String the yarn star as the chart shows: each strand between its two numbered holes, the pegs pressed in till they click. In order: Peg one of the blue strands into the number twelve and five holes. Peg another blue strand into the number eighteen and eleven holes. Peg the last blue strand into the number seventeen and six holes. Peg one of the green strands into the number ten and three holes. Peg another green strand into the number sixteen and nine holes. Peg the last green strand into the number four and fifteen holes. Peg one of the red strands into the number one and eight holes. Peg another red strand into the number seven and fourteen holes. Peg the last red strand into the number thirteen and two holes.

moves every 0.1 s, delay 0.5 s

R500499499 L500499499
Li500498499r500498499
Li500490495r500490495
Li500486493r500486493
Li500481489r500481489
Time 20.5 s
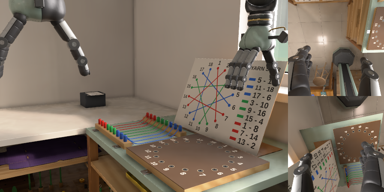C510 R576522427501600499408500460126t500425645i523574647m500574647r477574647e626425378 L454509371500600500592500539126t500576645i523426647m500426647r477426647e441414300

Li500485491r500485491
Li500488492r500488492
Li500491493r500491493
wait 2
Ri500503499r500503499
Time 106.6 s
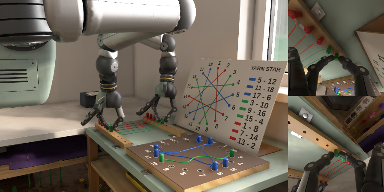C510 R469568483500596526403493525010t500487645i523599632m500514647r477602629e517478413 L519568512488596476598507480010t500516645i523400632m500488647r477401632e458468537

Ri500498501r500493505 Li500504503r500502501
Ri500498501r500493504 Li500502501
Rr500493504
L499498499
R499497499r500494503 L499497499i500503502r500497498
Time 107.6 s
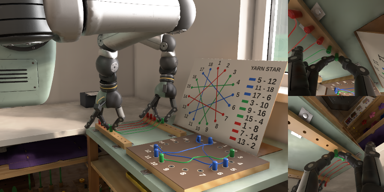C510 R469568483500596526403493525007t500488644i523585643m500512646r477585642e517478413 L519568512488596476598507480007t500515644i523411640m500490646r477415642e458468537

R499489498 L499489499
R500483497 L500483498i500502501
R502474495 L501474496500499500500i500504502
R506470486e506474485 L503470491500497500500
R514474470500499500500e513466469 L506473482500493501500
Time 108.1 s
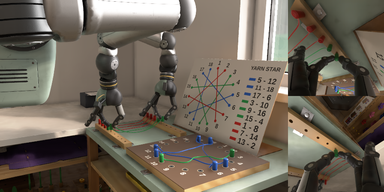C510 R469566484500596526403493525007t500488644i523585643m500512646r477579645e517476413 L519566512488596476598507480007t500515644i523416643m500490646r477415642e458466537

R521482458 L509481474500490501500
R525491452500498500500 L511490471500489500500
R526497452 L511496471500488500500
R527499452499499500500 L510499470500488500500
R527499452499498500500e515501440 L509500470500488500500e510503493
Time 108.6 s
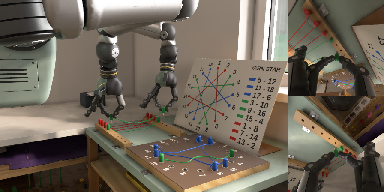C510 R471555481500596526403493525007t500488644i523585643m500512646r477578645e518469409 L520555511489596475598507482007t500515644i523420644m500490646r477415642e456461536

R527500452e511502438 L509499469500488500500
R527500452500499500500e506505436 L509498468500488500500
R528500453500498500500e501507434 L509499468500488500500
R530499453e495507432 L509500467500488499500
R530499453499499500500e489507435 L508499467500488499500
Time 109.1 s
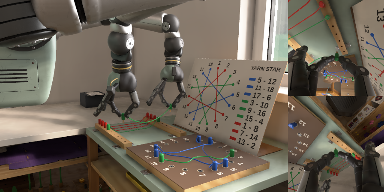C510 R484550456499596527403493522007t500488644i523585643m500512646r477578645e529463382 L526550495493596474600508503007t500515644i523421645m500490646r477415642e460461534

R529501456499498500500 L507500468500488500500
R528503460 L506503468500488500500
R525508467500499500500 L504508470500490500500
R520514477 L502514474500493499500
R514518487 L501517481499495499500
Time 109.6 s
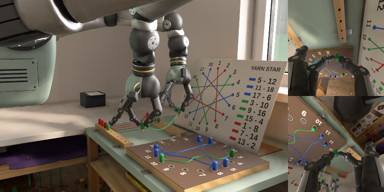C510 R500550430498596527402493519007t500488644i523585643m500512646r477578645e531465345 L531550478500596473596508526007t500515644i523421645m500490646r477415642e465463529

R508517497 L499517488499497500500
R503515502 L498515494
R501512502 L498512498
R499509501 L498509499
R499505501500500499500 L498506500
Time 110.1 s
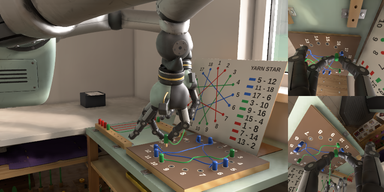C510 R515554410497596527402492516007t500488644i523585643m500512646r477578645e523472319 L535554461505596474589507545007t500515644i523421645m500490646r477414642e471468523

R499503501 L498503501
L499501501
hold
hold
hold
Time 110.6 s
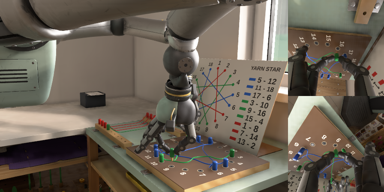C510 R517562409497596526402492517007t500488644i523585643m500512646r477578645e523477318 L535562457506596473588508547007t500515644i523421645m500490646r477414642e474473522

hold
R498499501 L498499501
R498499502 L498499502
hold
hold
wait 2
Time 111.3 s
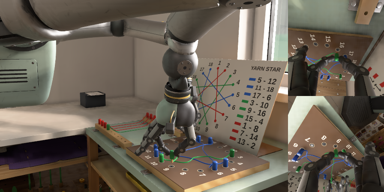C510 R517563409497596526402493517007t500488644i523585643m500512646r477578645e523477319 L535563457506596473588508547007t500515644i523421645m500490646r477414642e474474522

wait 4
R498501499 L500502500
R498504499 L500505500
R499504499 L500505500
R499503500 L499503500
R499503500 L499503500
R499504500 L499504500
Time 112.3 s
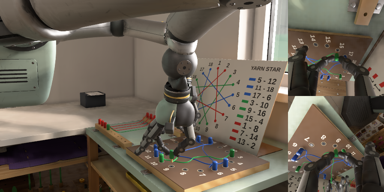C510 R517563409497596526402493517007t500488644i523585643m500512646r477578645e524477319 L535563457506596473588508547007t500515644i523421645m500490646r477414642e473474522

R499504500 L499504500
R498504501 L498504501
hold
R499502500 L499502501
hold
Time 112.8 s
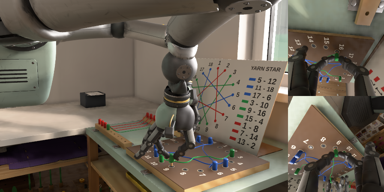C510 R517566409497596526402493517007t500488644i523585643m500512646r477578645e524479319 L535566457506596473588508547007t500515644i523421645m500490646r477414642e474475521

R499500500
hold
hold
hold
hold
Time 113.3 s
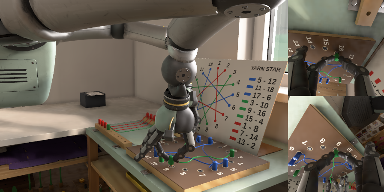C510 R517567409497596527402493517007t500488644i523585643m500512646r477578645e524480319 L535567457506596473588508547007t500515644i523421645m500490646r477414642e474476521

hold
L498500500
R500500501t500516492i500506496m500475487r500502499 L497500500t500484493i500499499m500524487r500496497
Rt500525486m500463476 Lt500475487m500536476
Rt500526485i500504497m500462474r500501499 Lt500474486i500500499m500538474r500497498
R499502500m500462475 L499502500i500501500
R499504500r500499500 L499504500r500497498
R499505500 L498506501i500501501
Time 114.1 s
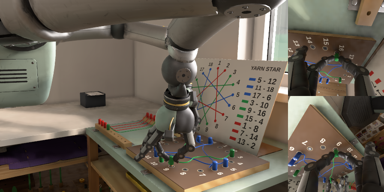C510 R517567409497596526402493517007t500488644i523585643m500512646r477578645e524480319 L535567457506596473588508547007t500515644i523421645m500490646r477414642e474476521

R499507500i500504497 L498507501
R499508500 L498508501
R499507500 L498509500
R499504500
L498505501
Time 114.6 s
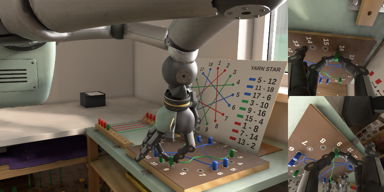C510 R517568409498596527402493516005t500489643i523585643m500512645r477579644e524480319 L535568457506596473588507547005t500513643i523421644m500491645r477413642e474476521

hold
hold
hold
hold
hold
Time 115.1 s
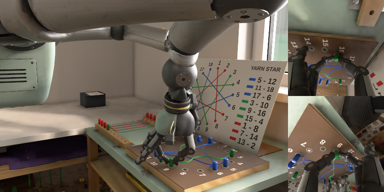C510 R517569409498596527402493516005t500490643i523584643m500512645r477578645e524481319 L535569457507596473588507547005t500513643i523422645m500490645r477413642e474477521

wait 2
R499502500t500522488i500508495m500464478r500501500 L498502501t500486494m500523488r500499499
R499500500t500511495i500506496m500478489r500510495 L498501501t500499499m500503499r500499500
Rt500496500i500512492m500498498r500517491 L498501501t500501500m500500501r500499500
Rt500489502i500514489m500507501r500521486 Lm500500499
Rt500489501m500508501r500513491 Lt500501500m500500499
R499499501t500490502i500507494m500508502r500507494 L498498500m500500499
R498494501t500496501m500504501 L498493500t500504500i500498499m500496500r500498499
R498487501t500499500m500501500 L498487501t500507500i500487493m500492500r500490493
R497477502i500501499m500499500 L498478502t500508501i500486492m500493501r500492494
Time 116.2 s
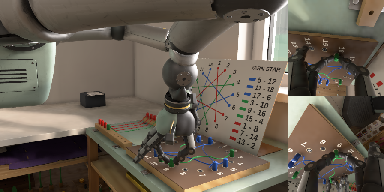C510 R517569409497596527402493516007t500488643i523590639m500513645r477588640e524481319 L535569457506596473588508547009t500515643i523422645m500489646r477414642e474477521

R494471506r500501499 L498471506500501500500t500504501i500486492r500489491e497481500
R484474520 L494473518500505500500t500501501i500487491r500492493
R475481534500501500500 L491481530500509500500t500499500i500490492r500492493
R469489543e519488554 L489490538500511500500t500499500r500495496
R468496545499501500500e518490560 L489496539500512500500i500497497
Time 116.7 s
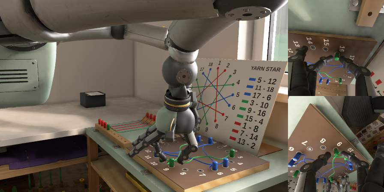C510 R517567409497596527402493517026t500478645i523602630m500521647r477602630e524480319 L534567457506596473588508547017t500519644i523418643m500484646r477412641e474476522

R468499545500502500500e513494564 L488499537500512500500i500496497r500498499
R468500545e508496563 L488499535500512500500
R468500544500501500500 L488499535500511500500i500497498
R468499544500501500500 L489499534500511500500
R469499545 L489500534500511500500
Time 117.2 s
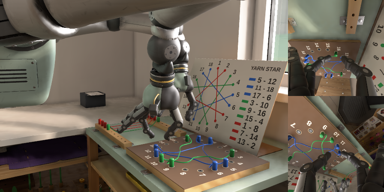C510 R508555422498596527402493518024t500478645i523603629m500520647r477603629e530472335 L532555469503596473593508537024t500522645i523400632m500480647r477399630e468468528

R470499546501502500500 L488500533501511500500
R471499545 L488499532501511500500
R471500545501501500500e480498552 L488499531500511500500
R472500544501501500500 L488500530500511500500
R473500543501501500500 L489501528500511500500
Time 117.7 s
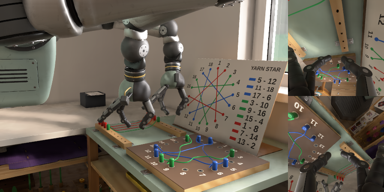C510 R491555447499597526402493520024t500478645i523603629m500520647r477603629e533469371 L526555489497596473599507515024t500522645i523397629m500480647r477397629e460465535

R475503538500501500500 L490503525501509500500
R480506532500501500500 L491506521501508500500
R486511523501501500500 L493511514501506500500
R491515515 L495515508500504500500e504504498
R495516506 L497516503
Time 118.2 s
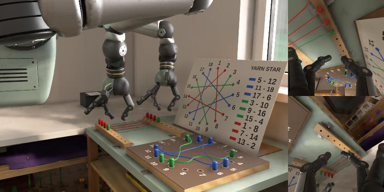C510 R475555473499596526403493523024t500478645i523603629m500520647r477603629e523468402 L520556508491596474600507494024t500522645i523398630m500480647r477397629e454463538

R498515501 L499515500
R500514499 L499513499
R500511499 L499511499
R499507498 L500507499
R499504498 L500504499
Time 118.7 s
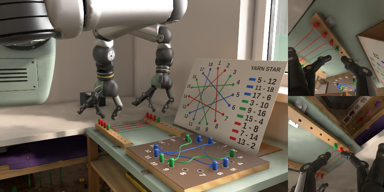C510 R466561490500597526403493525024t500478645i523603629m500520647r477603629e512472418 L515561518488596475598507480024t500522645i523398630m500480647r477397629e453463539

hold
R500500499
hold
hold
hold
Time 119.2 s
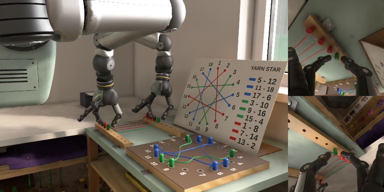C510 R465568491500596526403493525024t500478645i523603629m500520647r477603629e512477419 L515568519488596475598507480024t500522645i523398630m500480647r477397629e454467539

hold
R500499498 L499499498
R500499497 L499499497
hold
hold
L500499499
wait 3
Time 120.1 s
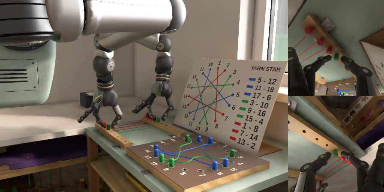C510 R466568490500596526403493525024t500478645i523603629m500520647r477603629e512477419 L515568519488596475598507480024t500522645i523398630m500480647r477397629e454467539

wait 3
Rt500503500m500496500 Lt500498500m500503500
Rt500504500m500494500 Lt500496500m500505500
Rt500504500m500494500 Lm500505500
Rt500504500m500494499 Lt500496500m500505500
Rt500504500m500494499 Lt500496500m500505500
Rt500504500m500495500 Lt500496500m500505500
Rt500504500m500496500 Lt500496501m500505500
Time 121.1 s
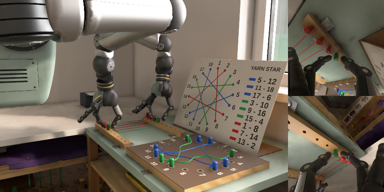C510 R466568490500596526403493525021t500479645i523603629m500518647r477603629e512477419 L516568518488596475598507480022t500521645i523398630m500482647r477397629e455467539

Rt500503499i500499501m500495498r500499501 Lt500499500m500502499
Rt500506497i500495504m500489494r500496504 Lt500496498i500501500m500508496r500501501
Rt500509496i500494505m500484492r500494505 Lt500492496i500504503m500514493r500505504
Ri500494505r500493506 Lt500489495i500506505m500518492r500508506
Rt500510496i500494505r500492506 Li500506504r500506505
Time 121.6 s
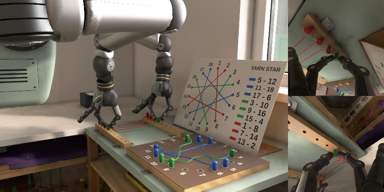C510 R466568490500596526403493525010t500484645i523603629m500512647r477603629e512477419 L516568518488596475598507480010t500516645i523398630m500488647r477397629e455467539

Ri500494505r500494504 Lt500490496i500504503r500506505
Ri500493505 Li500503502r500507505
Ri500494504r500495503
Rr500494503 L499498499
R499497499i500496502r500494503 L499497499i500499499r500505503
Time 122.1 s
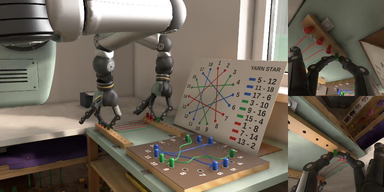C510 R466568490500596526403493525007t500485644i523597634m500510646r477595636e512477419 L516568518488596475598507480007t500515644i523406637m500490646r477404634e455467539

R499496499i500496502r500495503 L499496499r500506503
R499495499i500496502r500494503 L499495498
R500494498i500495502 L500494498r500505502
R500494498 L500493499r500505502
R500493499i500495502r500498501e500493499 L500492499
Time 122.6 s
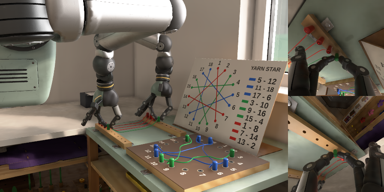C510 R466568490500596526403493525007t500485644i523588640m500510646r477585641e512477419 L515568519488596475598507480007t500515644i523413641m500490646r477411640e455467539

R499490499 L499489499
R500483497 L499483498
R502474495 L500474497501499500500
R508471487500499500500 L502470495500497500500
R518474473500498500500 L504474492500493501500
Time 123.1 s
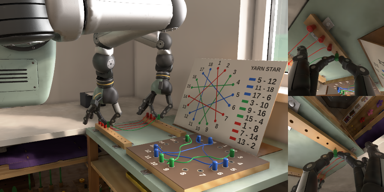C510 R466565490500596526403493525007t500485644i523581644m500510646r477579645e513476419 L516566518488596475598507480007t500515644i523416643m500490646r477420644e454466539

R526481463500497500500 L507481490500490501500
R532490458500496500500 L508490487500489500500
R534496458500496500500 L506496486500488500500
R535499459500496500500e523500447 L504498485500488500500
R536499460499496500500e519500446 L503499484500488500500
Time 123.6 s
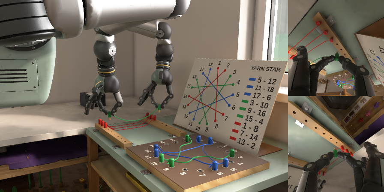C510 R468554486500596527403493524007t500485644i523579644m500510646r477578645e514469415 L516554518489596475598507483007t500515644i523416643m500490646r477421644e452461539

R538499460499496500500e515502444 L502499482500487500500
R539500461500496500500e511503442 L502499480500487500500
R540499463500496500500 L502499479500488500500
R540499464500496500500 L501499478500488500500
R541500466499496500500 L500499476500488500500
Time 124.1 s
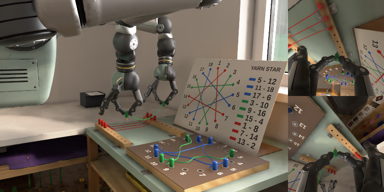C510 R487550464498596527402493517007t500485644i523579644m500510646r477578645e528467389 L520550510494596473600508505007t500515644i523416643m500490646r477421644e452460540

R543499467499495500500 L500499473500487500500
R544499468500495500500 L500499471500487500500
R545499469500496499500 L500499469500487499500
R546500470500496499500e493499473 L500499466500486499500e508502495
R546499473500495499500 L500500464500486500500
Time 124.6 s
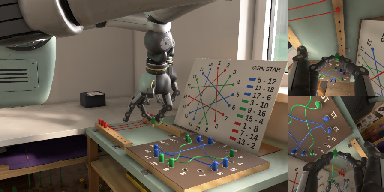C510 R509550443495596527401492509007t500485644i523579644m500510646r477578645e533468358 L521550499500596473595508529007t500515644i523416643m500490646r477421644e451463541

R548499474500495499500 L501499461500486500500
R546501476500496500500 L502501459499486500500
R542504480500496500500 L503504458500486500500
R535508485499496499500 L503509461500488500500
R523514492499497499500 L504514469500491500500
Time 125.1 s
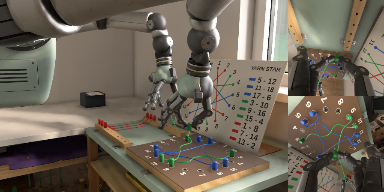C510 R534550426493596526400493500007t500485644i523579644m500510646r477578645e530470337 L522550482508596474585507553007t500515644i523416643m500490646r477421644e453465540

R512517498 L504517479499495500500e516508485
R503516502 L504516488500498499500e511507490
R498514503 L502514495500499499500
R497512502 L499512498
R498509501 L499509500
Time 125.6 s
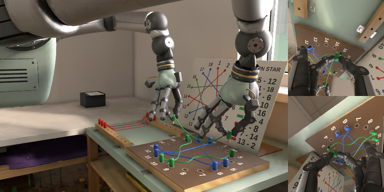C510 R556553415490596525401492491007t500485644i523579644m500510646r477578645e529470332 L524553460514596477569508572007t500515644i523416643m500490646r477421644e464468532

R499505501 L500505500
R498503500 L499503500
hold
R499499500
hold
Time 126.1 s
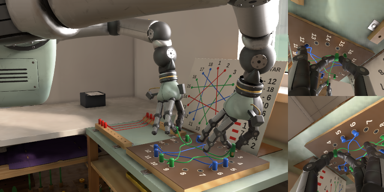C510 R558562416490596525401492491007t500485644i523579644m500510646r477578645e530474334 L525562455515596477566507574007t500515644i523416643m500490646r477421644e469472527

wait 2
L499499501
R498499501 L499499502
R498498502
R498499501500499500500
R499499500
R499499500
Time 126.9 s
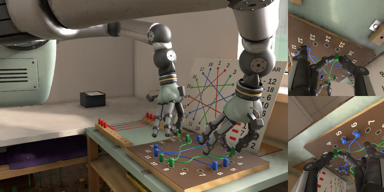C510 R558563416491596525401493491007t500485644i523579644m500510646r477578645e530475335 L526563455515596477566507574007t500515644i523416643m500490646r477421644e469473527

hold
hold
hold
hold
hold
R498502500 L498502500
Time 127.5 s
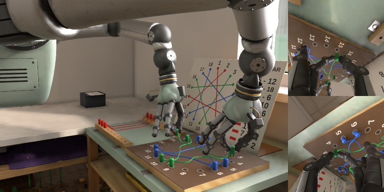C510 R558563416490596525401492490007t500485644i523579644m500510646r477578645e530475335 L526563456515596477566507574007t500515644i523416643m500490646r477421644e469473528

R498505499 L498505499
R499506499 L498505500
R499504500 L499504500
R498503501 L499504500
R498503501 L498504500
R499504500 L498504501
R499504500 L499504501
R499503500 L499503500
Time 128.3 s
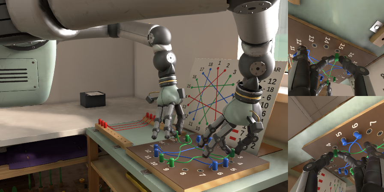C510 R558565416490596525401492490007t500485644i523579644m500510646r477578645e530476335 L525565456515596477566507574007t500515644i523416643m500490646r477421644e469474527

hold
hold
hold
hold
hold
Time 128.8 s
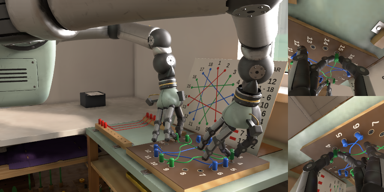C510 R558567416490596525401493490007t500485644i523579644m500510646r477578645e530477335 L525567456515596477566507574007t500515644i523416643m500490646r477421644e469476527

hold
hold
hold
hold
Rt500512495m500481491r500501499 Lt500487495i500495497m500521490
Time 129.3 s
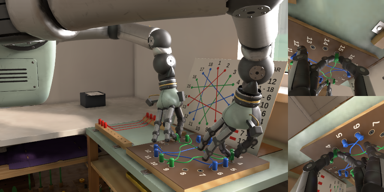C510 R558567416490596525401492490007t500485644i523579644m500510646r477578645e530478335 L525567456515596477566507574007t500515644i523416643m500490646r477421644e469476527

R498500499t500521490i500502499m500469482r500503498 Lt500479490i500494496m500532481r500498499
Rt500526486i500501500m500462474r500502499 Lt500473486m500539473r500499500
Rr500501500 Lt500473485i500497498m500539472r500500501
R499502500i500499501r500499501 L498503500r500502501
R499504500i500498501m500462474r500498501 L498505500i500498499
R499506500 L498506500t500475486m500540472
R499507500 L499507500
R499508499 L499508500
R499508499 L498509501
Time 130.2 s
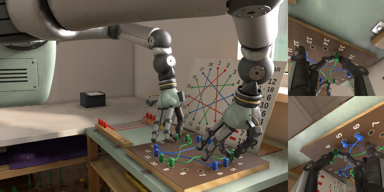C510 R558567416490596525401493490005t500486644i523580644m500509646r477580644e530478335 L525567456515596477566507574005t500513644i523413641m500491646r477420644e469476527

R499505500
hold
hold
L498505500
hold
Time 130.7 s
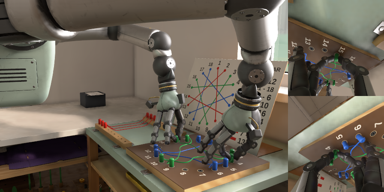C510 R558569416490596525401493490005t500487643i523578645m500510646r477578645e530479335 L526569455515596477566507574005t500513643i523411640m500490646r477422645e470477527

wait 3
R499502499t500514494m500477488 L498503500t500477488i500499499m500537476r500498499
R499500499t500501499m500497499e501497500 L498500500t500488494i500494496m500522488r500489495
Rt500499500m500500501e501497501 Lt500502500i500490492m500500498r500483490
Rm500500499 Lt500508501i500489491m500490500r500481487
R498500500t500499500m500499499 Lt500509502m500489501r500485489
R498498500m500500499 L499498500t500508501i500494495m500490501
R498493500t500496500m500503500 L499493500t500504501m500496501
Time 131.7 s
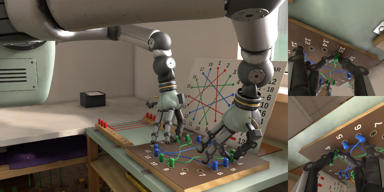C510 R558569416490596525401493490006t500487643i523578645m500510646r477578645e531479335 L525569455515596477566507574005t500513643i523411640m500490646r477421644e470477527

R498487501t500493500i500512494m500508500r500512494 L499488501t500501500
R497478501t500492501i500516491r500516491 L498479502m500501500
R494472503500501500500t500495501i500517489r500517489 L497472506500502500500t500499500
R480473511500502500500t500499501i500513490r500513490 L495473522500506500500
R465479518500504500500i500509493r500509493 L492480537500511500500
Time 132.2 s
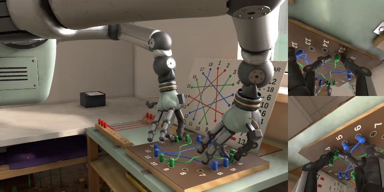C510 R557569415490596525401492490011t500484644i523578645m500512646r477578645e530478335 L525569456515596477566507574025t500522645i523398630m500479646r477398630e470477527

R457489524500505500500r500506495 L490489545500513500500e474490521
R453496526500505500500t500501500i500503498e503498513 L491495547500514500500
R453499527500504500500 L493499544500515501500
R454499528500504500500 L494500542500514501500
R454500528500504501500i500502498r500502498 L495500538500513500500
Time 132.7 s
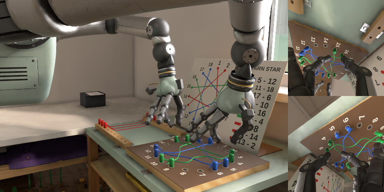C510 R552557419491596525401493492025t500477645i523598633m500520646r477598633e530473334 L524557462514596477571507570025t500522645i523397629m500480647r477397629e466471531

R455499529500504501500 L495499535500513500500
R455500530500504501500e505498538 L495500533500513500500
R456500531501504500500r500503497 L496500531500512500500
R458499532500504500500 L496499527500512500500
R458499533500504500500 L496499525501512500500
